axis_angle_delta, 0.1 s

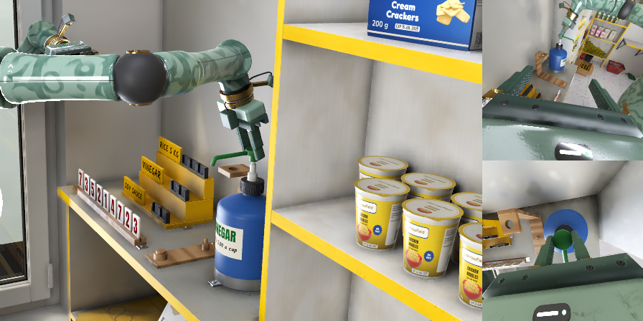R 595 -347 1117, 35 0 -94, 1 -100 0, 34. L 443 153 1219, 25 -93 -28, -97 -24 -5, 110. Base. Camera -298 -1544 1539, 56 78 -28, 82 -57 5

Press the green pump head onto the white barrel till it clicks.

right position: 0.0 0.0 -0.8; rotation: 0.46 0.87 0.18 0.5; gripper: 2.4
left position: 0.1 0.0 0.0
base: 0.0 0.0 0.0
